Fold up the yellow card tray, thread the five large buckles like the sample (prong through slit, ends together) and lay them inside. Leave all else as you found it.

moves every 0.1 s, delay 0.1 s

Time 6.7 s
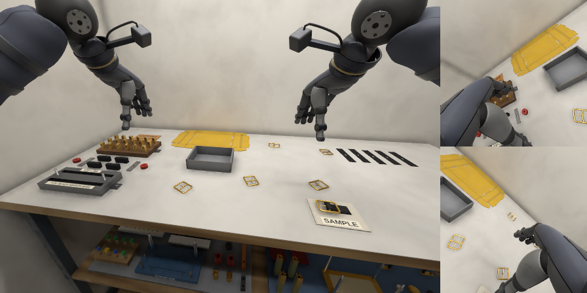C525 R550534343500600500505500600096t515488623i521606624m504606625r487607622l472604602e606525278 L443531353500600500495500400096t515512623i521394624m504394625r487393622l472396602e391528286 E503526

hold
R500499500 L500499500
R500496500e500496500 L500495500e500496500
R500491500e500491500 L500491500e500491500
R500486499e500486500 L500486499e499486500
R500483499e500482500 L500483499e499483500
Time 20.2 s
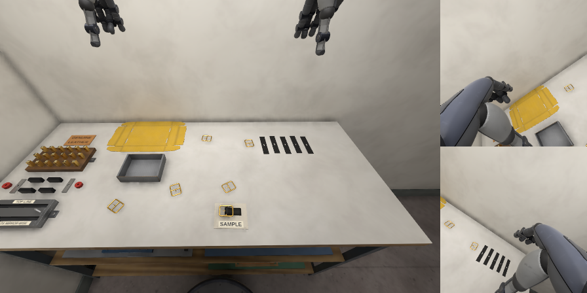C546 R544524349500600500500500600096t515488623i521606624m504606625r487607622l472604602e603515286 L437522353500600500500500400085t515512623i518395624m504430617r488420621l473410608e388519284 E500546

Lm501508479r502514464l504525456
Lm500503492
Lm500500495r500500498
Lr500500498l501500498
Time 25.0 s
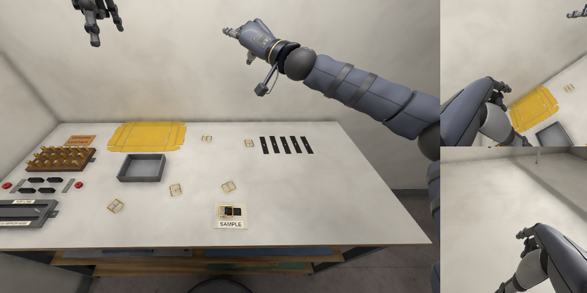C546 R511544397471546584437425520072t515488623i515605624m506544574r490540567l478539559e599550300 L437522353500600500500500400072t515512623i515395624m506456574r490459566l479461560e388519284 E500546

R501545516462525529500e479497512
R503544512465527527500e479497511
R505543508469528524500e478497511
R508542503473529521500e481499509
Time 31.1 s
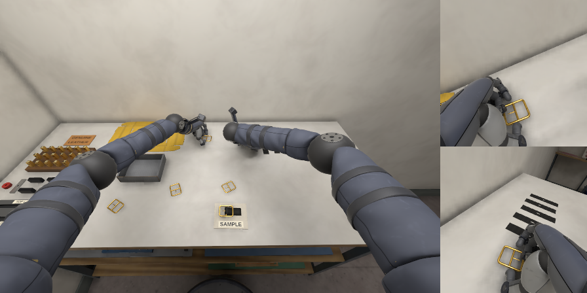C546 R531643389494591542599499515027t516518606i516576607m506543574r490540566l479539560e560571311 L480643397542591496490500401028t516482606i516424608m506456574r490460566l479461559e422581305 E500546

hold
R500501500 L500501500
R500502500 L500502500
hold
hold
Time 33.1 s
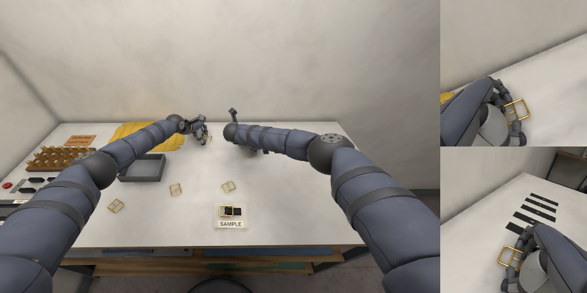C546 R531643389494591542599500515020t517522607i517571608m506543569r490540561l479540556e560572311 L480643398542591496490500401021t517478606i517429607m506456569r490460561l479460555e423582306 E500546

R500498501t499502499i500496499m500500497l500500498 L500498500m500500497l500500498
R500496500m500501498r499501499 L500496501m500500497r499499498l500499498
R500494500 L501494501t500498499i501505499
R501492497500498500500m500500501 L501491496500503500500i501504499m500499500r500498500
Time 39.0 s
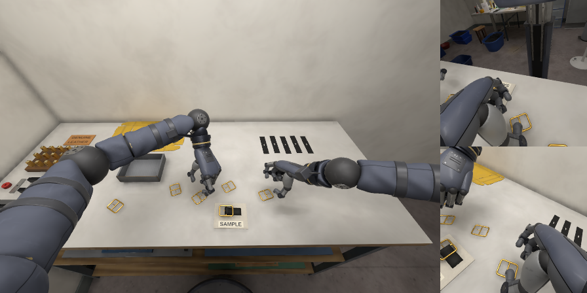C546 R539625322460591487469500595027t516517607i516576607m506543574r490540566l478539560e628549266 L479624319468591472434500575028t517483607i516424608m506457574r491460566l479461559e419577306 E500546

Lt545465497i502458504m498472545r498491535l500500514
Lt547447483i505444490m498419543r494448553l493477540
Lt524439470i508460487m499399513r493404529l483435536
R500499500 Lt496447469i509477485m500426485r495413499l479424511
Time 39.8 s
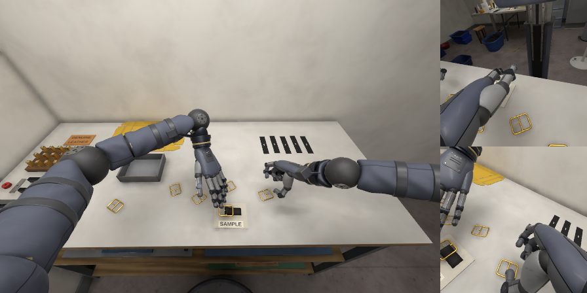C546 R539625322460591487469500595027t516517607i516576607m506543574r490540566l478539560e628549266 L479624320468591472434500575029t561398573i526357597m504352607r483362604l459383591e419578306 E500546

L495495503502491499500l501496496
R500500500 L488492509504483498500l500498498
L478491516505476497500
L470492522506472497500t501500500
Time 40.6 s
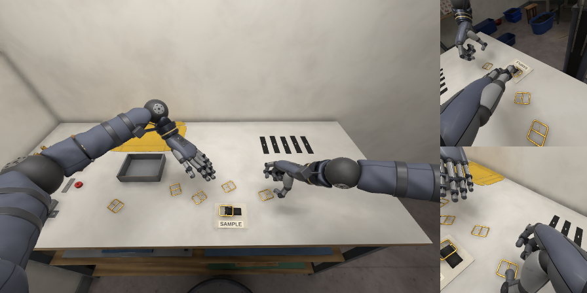C546 R539625322460591487469500595027t516517607i516576607m506543574r490540566l478539560e628549266 L463620332489595472404497528030t557397574i527357597m504347602r482355597l460377585e396575296 E500546

L460499530507471501500t498499500
L460499531507471502500
L460500531506471503500
L461501530506472504500t499500500
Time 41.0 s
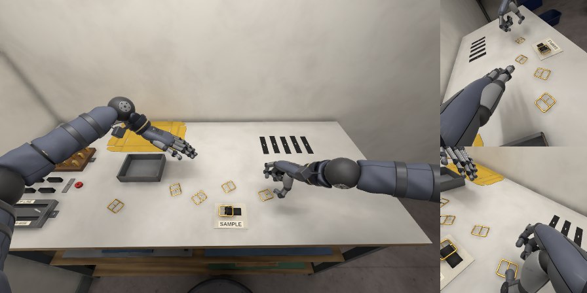C546 R539625322460591487469500595027t516517607i516576607m506543574r490540566l478539560e628549266 L446619345498598479401495484029t556396574i527357597m504347602r482355597l460377585e384572287 E500546

L461502530506472504500e486492487
L462503530506471505500
L462504530505471506500t501500500
L464506529504471506500
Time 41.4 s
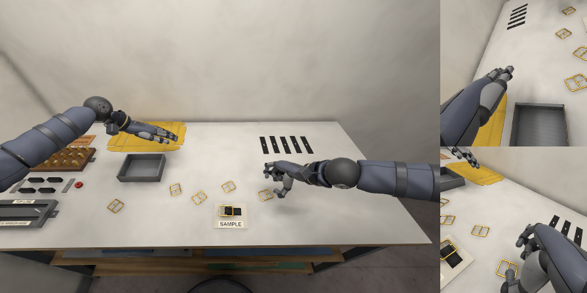C546 R539625322460591487469500595027t516517607i516576607m506543574r490540566l478539560e628549266 L429620359500599487418492443029t555396574i527357597m504347602r482355597l460377585e378569281 E500546

L465508528503471506500
L468510526503471507500
L472512524502471508500t501500500
L479513518502475507500
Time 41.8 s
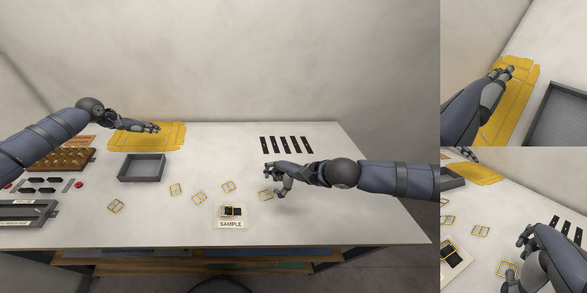C546 R539625322460591487469500595027t516517607i516576607m506543574r490540566l478539560e628549266 L413623371496599490452489413029t556396574i527357597m504347602r482355597l460377585e378569281 E500546

L488513511501481505500t499500500
L495511505500488503500t497499500e504499505
L499505502500495502500t496499500
Lt499500500
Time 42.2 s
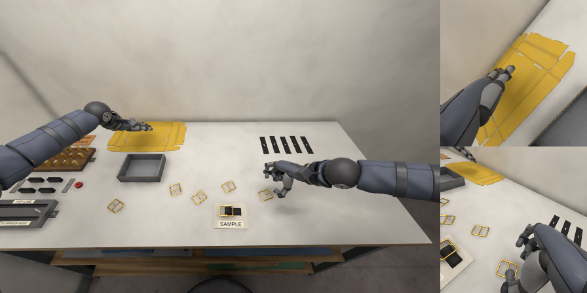C546 R539625322460591487469500595027t516517607i516576607m506543574r490540566l478539560e628549266 L407629377492599489480488403030t556396574i527357597m504347602r482355597l460377585e380569283 E500546

hold
hold
L500514500
L499527500
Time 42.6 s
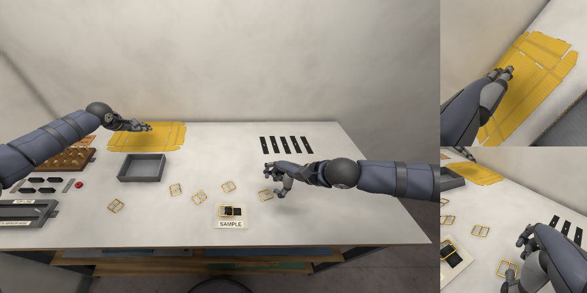C546 R539625322460591487469500595027t516517607i516576607m506543574r490540566l478539560e628549266 L407629377491599489481488403029t555396574i527357597m504347602r482355597l460377585e380569284 E500546

L499528499
L500519500
L500513500
L500510499
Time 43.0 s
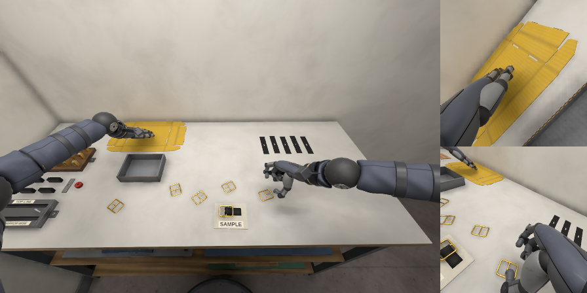C546 R539625322460591487469500595027t516517607i516576607m506543574r490540566l478539560e628549266 L406639377491599489481488403029t555396574i527357597m504347602r482355597l460377585e382573284 E500546

L500507500
L500505500
L502504499
L503503498m501501502
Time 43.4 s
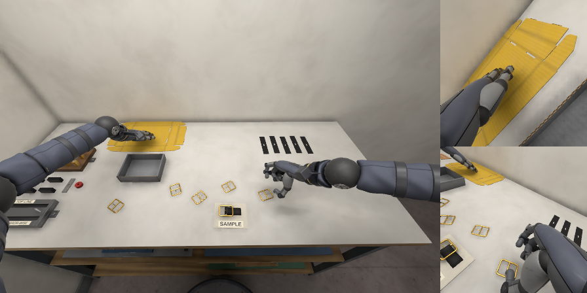C546 R539625322460591487469500595027t516517607i516576607m506543574r490540566l478539560e628549267 L406642377491599490481489402030t555396574i527357597m504346600r482355597l460377585e382574284 E500546

L506503497
L510502495m502503504
L516502494m503504505
L521502493
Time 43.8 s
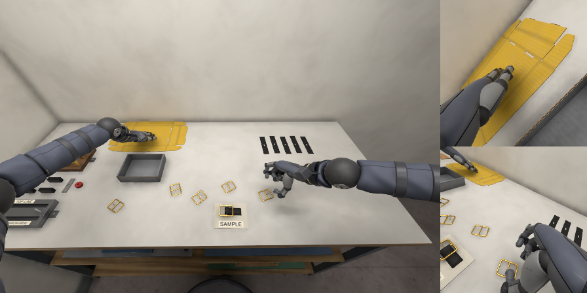C546 R539625322460591487469500595027t516517607i516576607m506543574r490540566l478539560e628549266 L409642376491599491481489402031t555396574i527357597m503344599r482355597l460377585e382574284 E500546

L527502493m503504505
L533502493m503505505
L541502494m503505505e511501511
L547503495e515502514
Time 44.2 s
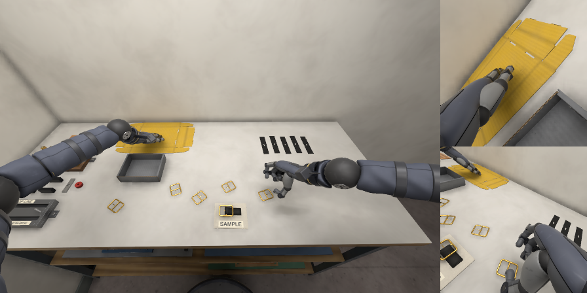C546 R539625322460591487469500595027t516517607i516576607m506543574r490540566l478539560e628549266 L420642374491599491482489402030t555396574i527357597m504345600r482355597l460377585e383576285 E500546

L552503495m503504505e520505517
L554502496e523506518
L546502497m504505506
L536502497
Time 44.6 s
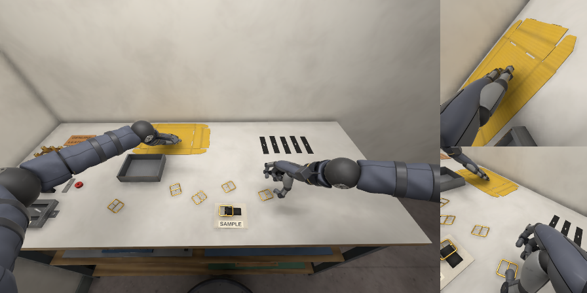C546 R539625322460591487469500595027t516517607i516576607m506543574r490540566l478539560e628549267 L441642372491599491482490402030t555396574i527357597m504345600r482355597l460377585e390577291 E500546

L531503498m503506506
L531503498
L540503497
L548503497e532503517
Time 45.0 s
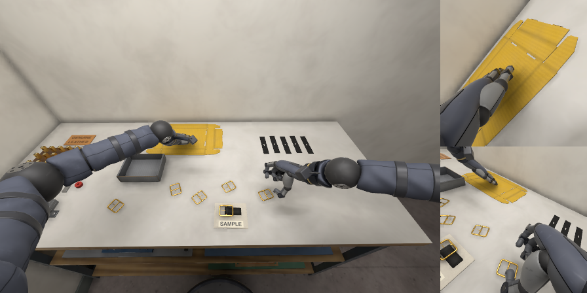C546 R539625322460591487469500595027t516517607i516576607m506543574r490540566l478539560e628549267 L455642372491599491482490402030t555396574i527357597m505347602r482355597l460377585e398579296 E500546

L550503497m503505506e534502517
L545503498
L536503498
L529503497
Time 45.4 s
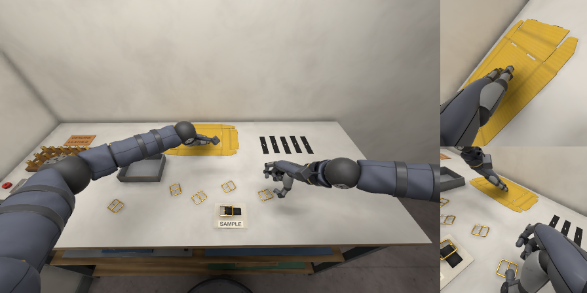C546 R539625322460591487469500595027t516517607i516576607m506543574r490540566l478539560e628549266 L474642371491599491482490402030t555396574i527357597m504346602r482355597l460377585e411580302 E500546

L520503498
L512503498m503505505
L505503499
hold
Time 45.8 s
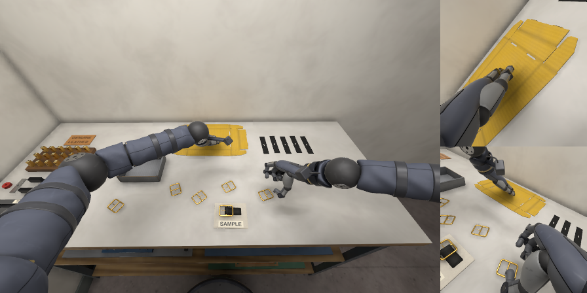C546 R539625322460591487469500595027t516517607i516576607m506543574r490540566l478539560e628549266 L483642371491599491482490402030t555396574i527357597m504347602r482355597l460377585e418581304 E500546

hold
L504503498
L508503496
L512504493
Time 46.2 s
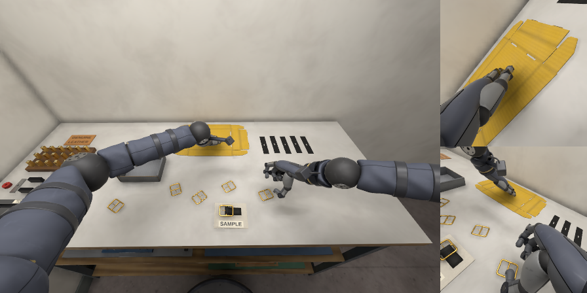C546 R539625322460591487469500595027t516517607i516576607m506543574r490540566l478539560e628549266 L485642371491599491482490402029t555396574i527357597m504347602r482355597l460377585e418581304 E500546

L514504489
L514503481498500501500
L512503473e500502499
L508503466e494502497
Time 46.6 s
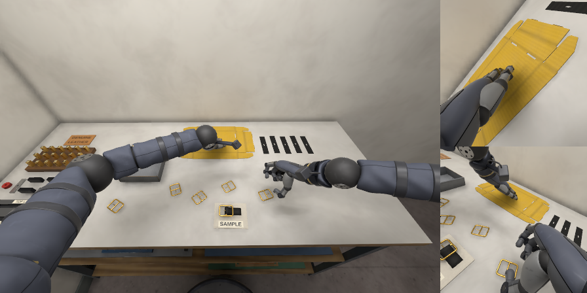C546 R539625322460591487469500595027t516517607i516576607m506543574r490540566l478539560e628549266 L490642365491599492482490402030t555396574i527357597m505347602r482355597l460377585e420583305 E500546

L505503461497500500500e490504495
L503503460
L501503462m500505506
L500503470
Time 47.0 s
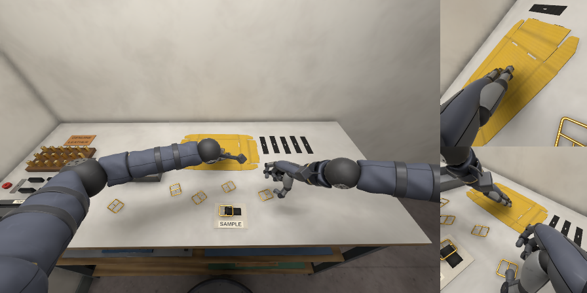C546 R539625322460591487469500595027t516517607i516576607m506543574r490540566l478539560e628549266 L493642350491599491482490402030t555396574i527357597m506346601r482355597l460377585e417584303 E500546

L500502480
L500501489m500506506
L499498495m500505506
L499493498m499506506
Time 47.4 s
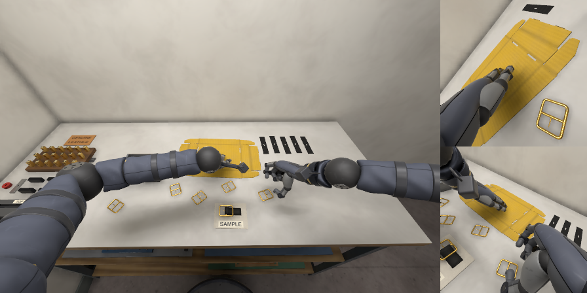C546 R539625322460591487469500595027t516517607i516576607m506543574r490540566l478539560e628549266 L493642342491599491482490402030t555396574i527357597m505347602r482355597l460377585e414586301 E500546

L499485499
L500471500m499504504e499485506
L500462500m500497496e499480508
L500474500m500495495
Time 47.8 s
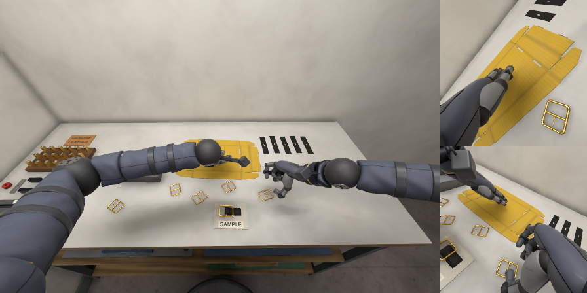C546 R539625322460591487469500595027t516517607i516576607m506543574r490540566l478539560e628549266 L493633342491599489482488402027t555396574i527357597m505352608r482355597l460377585e414583302 E500546

L500491500m500495495
hold
hold
Ri500501501
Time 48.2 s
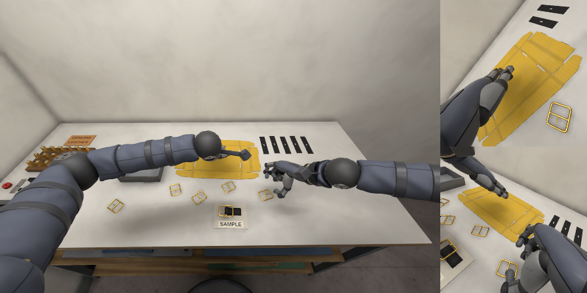C546 R539625322460591487469500595027t516517607i516576607m506543574r490540566l478539560e628549266 L493628342491599489482488402030t555396574i527357597m505347602r482355597l460377585e414579303 E500546

Rt501499503i500504506m500500504r500500501
Rt501491512i500512514m499503520r500498511l501499504
Rt501481516i502522515m498523541r498512540l501501526
Rt497475512i504523509m498555544r497546553l497524546
Rt499481504i505514502m499552527r497564539l492559538
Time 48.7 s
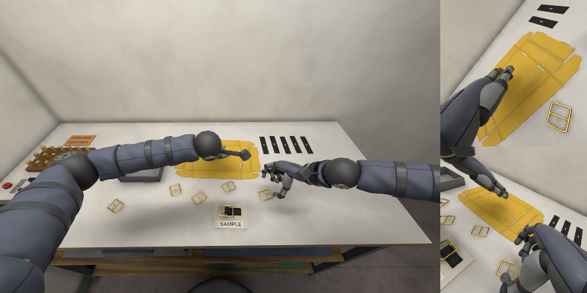C546 R539625322460591487469500595047t517508619i516591622m505548598r490538584l480536569e628549266 L493628342491599489482488402030t555396574i527357597m505347602r482355597l460377585e414579304 E500546

Rt499490499m500536508r499552513l492561514
Rt500496499i501501500m500516500l497535497
Rm500508500r501509498l500512495
Rl501505498
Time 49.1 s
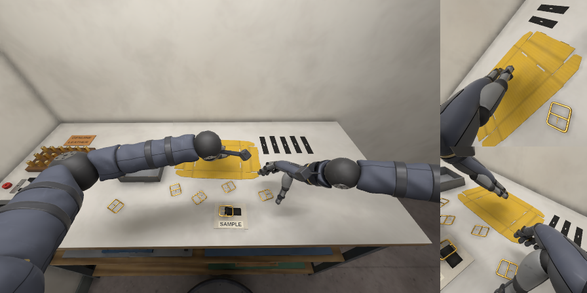C546 R539625322460591487469500595096t516489623i521605624m504603626r487603622l472598605e628549266 L493628342491599489482488402030t555396574i527357597m505347602r482355597l460377585e414580304 E500546

Rl500504498 Lt506503502i499502503m500503503
Rr500501500 Lt521524515i495512512m499527518r501514512l500503504
Rl500502499 Lt519553533i492520518m499579517r503555523l503525516
Lt492579544i491528520m501600479r506593498l513566511
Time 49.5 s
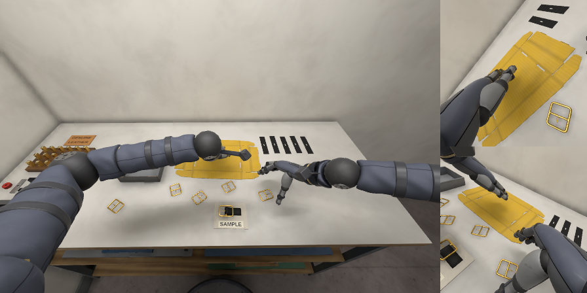C546 R539625322460591487469500595096t515488623i521605624m504606626r488607621l472603603e628549266 L493628342491599489482488402030t564402578i525361601m504355610r482359601l460378586e414580303 E500546

Lt447589535i493526515m503572455r507584458l518577477
Lt448563517m502528461r505545452l512552460
Lt464533502r502510472
Lt487514497m500502493l504501489
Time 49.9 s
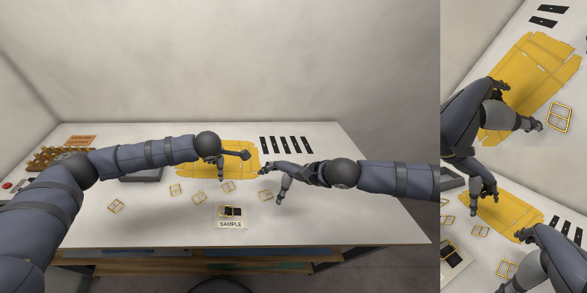C546 R539625322460591487469500595096t515488623i521605624m504606626r488607622l472605602e628549266 L493628342491599489482488402060t533498626i515392623m506455581r490460577l476460574e414580304 E500546

Lt491506498r500500495l502500495
Lm500500497r500499495l501499496
Lr500500498l500500498
R500499500500499500500t500505502i500497501m500497500r500496500l500497502 Lt498497501i500508502r500500499l500500499
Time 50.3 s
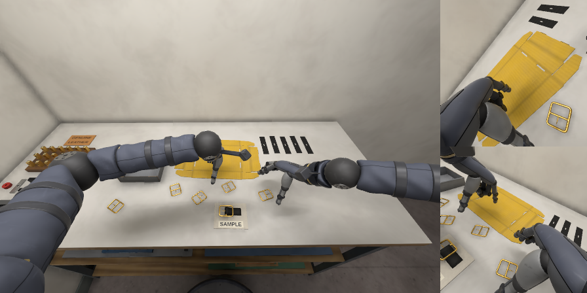C546 R539625322460591487469500595096t515488623i521605624m504606626r488607622l472605602e628549266 L493628342491599489482488402072t516512623i515394623m506457575r490460567l479461561e414580303 E500546

R498497503500495498500t500508502i500498501m500499500r500495500l500496502e498495505 L499499500501499499500t499489501i500517500
R495493508501489496500t500516503i500495501m500497500e494492512 L498498500502499499500t500489501i500517497
R489491518502482493500t500502501i500499501m500500499e487490524 L496498501503500498500t500489499i500513490
R483489527503476492500t500509502i500496501m500497500e477489536 L495498502504501498500t500491495i500505492
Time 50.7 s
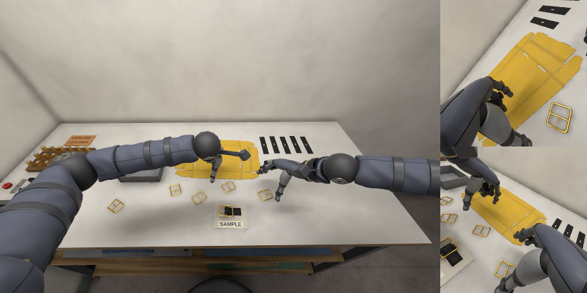C546 R538624324464592484461500592092t515496625i521601626m504604626r488602622l472601604e627548269 L492628342492599490483489402054t515502625i515411624m506457574r490460567l479461560e413580303 E500546

R479490533504473491500t500493498i500502499l500502499e472492540 L495499503505500497500t500489489i500504492
R478491536505472492500t500501500i500499500m500497500l500500501e470500539 L494499504505500497500t500493492i500503494
R477494536506472493500t500492498i500502499m500499500l500498501e468506537 L494500503505500497500t500496493
R477496536507473494500l500499501e466510535 L495501503505500497500t500498498i500502500
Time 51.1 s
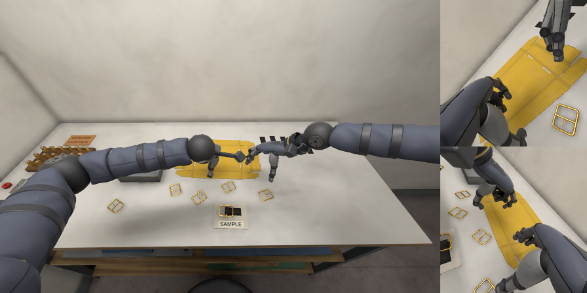C546 R531620337483596479430503571089t515497625i521600626m504601625r488602622l472602603e616545285 L491627343496600497482496402037t515489616i515419612m506457574r490460566l479461560e409580301 E500546

R477498536508473494500e463512533 L495502502505500497500t500493498i501506499m500500498r500499498l500500498
R478501535509473495500e462514530 L495503502504500497500t500498498i500501500m501500500r500499500l500500499
R480507533509473495500e461516526 L495505502503500498500t500497500i500503499m500500499r500500499
R482510530509473496500e461517522 L498504502503500499500t500494499i501506498m500500497r500500497l500499498e497504497
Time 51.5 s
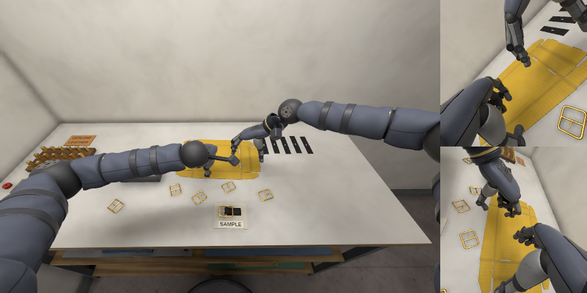C546 R521619353499599486407504538094t515493624i521601625m504601625r488602622l472600605e600550300 L488629345500600504482504402030t515485612i516423611m506456573r490460565l479461559e405582299 E500546

R488514521508478498500e470517515 Lt500502497i500497499m500500501r500500501l500500501e498502498
R494515512507484499500 Li499495500
R498511505504491499500 Li499494501r500500502
hold
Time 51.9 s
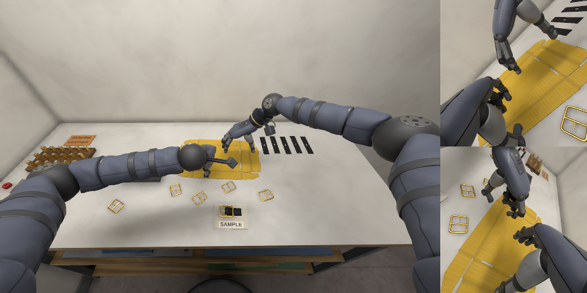C546 R516625363505600498400505506094t515492624i521601625m504601625r488602622l472600605e587557306 L488630345501600507482507402031t515485610i516422610m506457574r490460566l478461559e404582298 E500546

hold
hold
R501513500 L499517500
R500525500 L499531500
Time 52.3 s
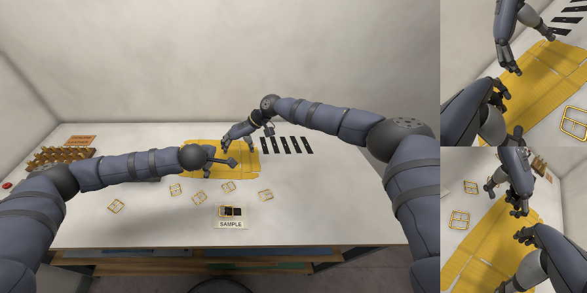C546 R515626364506600500400506503094t515492624i521601625m504601625r488602622l472600605e585558307 L488630346501600507482507402034t515487609i515420610m507457575r490460566l478461560e404583298 E500546

R500526500 L500525500
R500518501 L500508500
R500511500
R500507499
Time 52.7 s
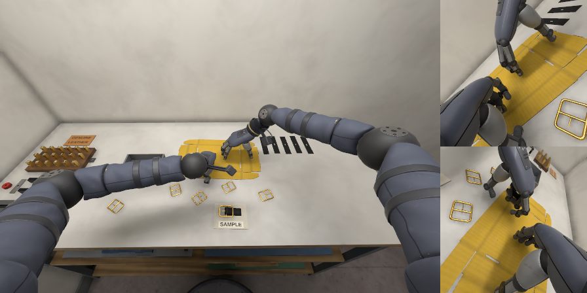C546 R516636363506600499400506504094t515492624i521601625m504601625r488602622l472600605e584564307 L488638345501600507482507402034t515487609i515420610m507457575r490460566l478461560e405587296 E500546

R500507499
R500508500
R500510500500500500500
R501512500
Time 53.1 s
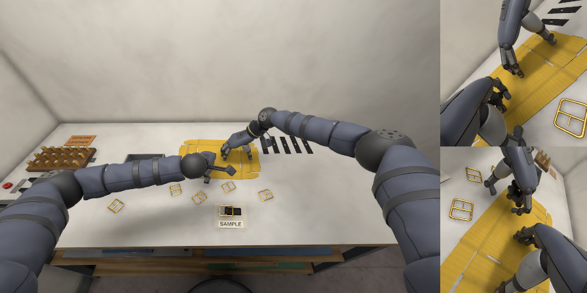C546 R515638364505600500400505504093t515492624i521601625m505600624r488602622l472600605e583566307 L488638346501600507482507402034t515487609i515420610m507457575r490460566l478461560e404587296 E500546

Rm499502501
Rm499503501
Rm499503502
hold
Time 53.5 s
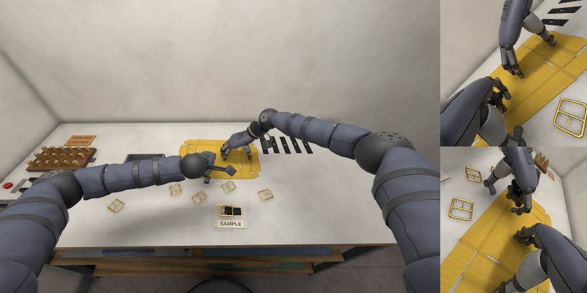C546 R515638364503600501400502504093t515492624i521601625m505600624r488602622l472600605e584567307 L488638346501600507482507402034t515487609i515420610m507457575r490460566l478461560e404587297 E500546

Rm498504502
Rm498504502
L500501503
Rm498505502 L500502504
hold
Rm497505502
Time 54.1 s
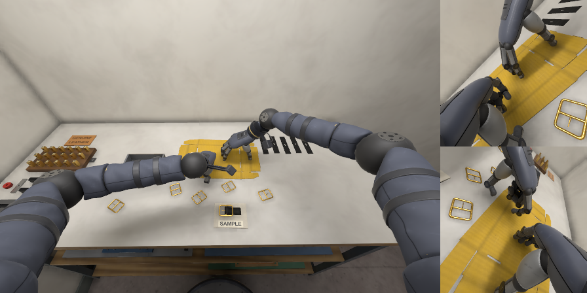C546 R515638364502600501400502504093t515492624i521601625m505600625r488602622l472600605e584567307 L488638346501600507482507402034t515487609i515420610m507457575r490460566l478461560e405587297 E500546

Rm497506502
hold
R500513500
R501516500499500497500 L499501502
R501519500m497507500
R501522500
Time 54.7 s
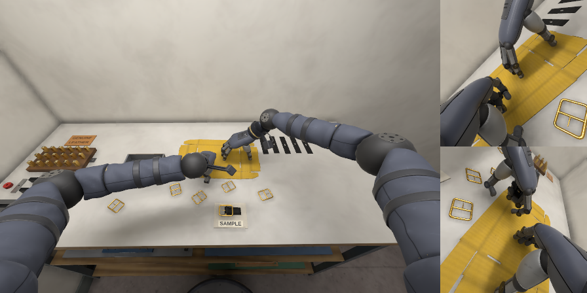C546 R515638365500600502400500504093t515492624i521601625m504600626r488602622l472600605e584567307 L488638346501600507482507402034t515487609i515420610m507457575r490460566l478461560e404587297 E500546

R501522500m497508500
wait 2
Rm496508502
Rt500501500
R501522500497500494500m496509502
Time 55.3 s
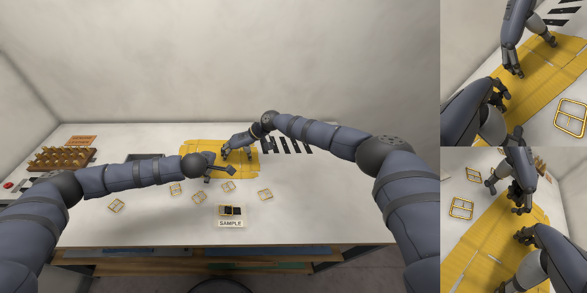C546 R515639365499600502400499504094t515492624i521601625m504600624r488602622l472600605e584569307 L488638347501600507482507402034t515487609i515420610m507457575r490460566l478461560e404587297 E500546

R501524500497500496500m496509503
R501525500
R501527500m496511502
Rt500502501
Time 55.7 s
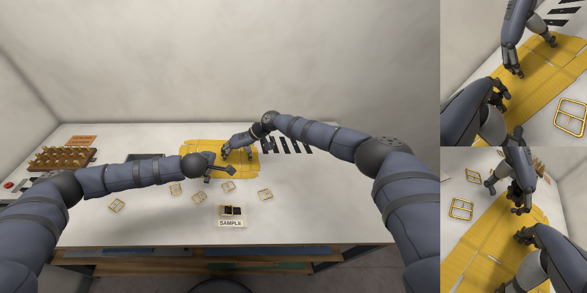C545 R515639365497600502400497503094t515491624i521601625m504599625r488602622l472600605e584570307 L488638347501600507482507402034t515487609i515420610m507457575r490460566l478461560e404587298 E500546

Rt500503501
Rm496512501
Rt500503501m496513501
hold
R502528500t500504501 L500506506
Rm495513501 L499512507
